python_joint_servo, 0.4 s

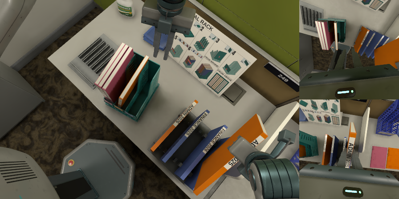R joints 114 54 -111 110 -92 71 50, 648 -309 492, 32 4 -95, 12 -99 0, 18. L joints 104 22 -92 77 -64 96 -89, 639 78 556, -21 -13 -97, 56 -83 -1, 22. Torso joints 904. Camera 413 -141 1139, 17 21 -96, 77 -63 0
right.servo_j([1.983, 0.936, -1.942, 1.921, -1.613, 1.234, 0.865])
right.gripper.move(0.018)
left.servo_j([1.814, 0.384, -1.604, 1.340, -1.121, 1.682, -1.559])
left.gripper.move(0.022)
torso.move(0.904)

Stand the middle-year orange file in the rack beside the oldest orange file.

right.servo_j([2.096, 1.003, -1.857, 2.082, -1.676, 1.222, 0.934])
right.gripper.move(0.000)
left.servo_j([1.872, 0.192, -1.553, 0.939, -1.025, 1.824, -1.603])
